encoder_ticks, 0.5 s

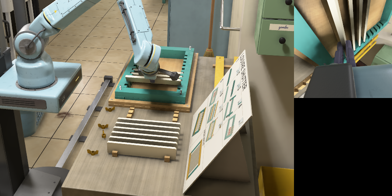R joints -8 47 -40 105 36 95 86, 540 -38 80, 0 64 -76, 0 76 64, 7. Torso joints 513. Base. Camera 752 -1459 773, -14 87 -47, 99 16 0
1952,2581,1595,3244,2458,3129,3026,7,513,0,0,2048

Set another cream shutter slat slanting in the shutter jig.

1924,2610,1604,3265,2518,3092,3021,0,512,0,0,2048
